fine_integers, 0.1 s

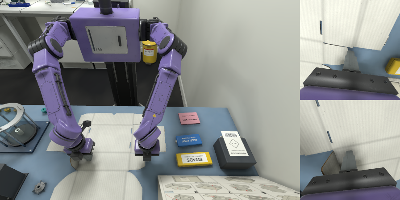R 631 -44 16, 1 8 -100, 1 100 8, 0. L 632 211 13, 0 0 -100, 0 100 0, 0. Base. Camera 883 210 655, -68 2 -73, 1 100 2
63108,-4394,1553,135,31312,1199,0,63249,21116,1322,74,31399,66,0,0,0,0

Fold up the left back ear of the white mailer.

63064,-4154,1053,131,31340,1358,0,63265,20261,2801,73,31355,-480,0,0,0,0
